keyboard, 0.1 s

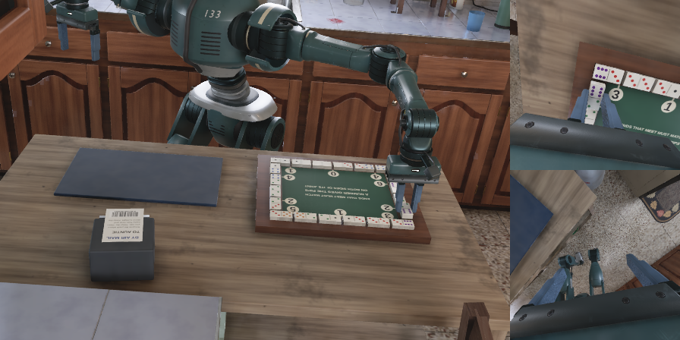R -437 584 1609, 0 100 0, -83 0 56, 110. L 402 752 1184, 4 100 -3, -100 4 2, 24. Base. Camera 1647, 3 50 87, 100 -7 0

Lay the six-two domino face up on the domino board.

L> f3 x9
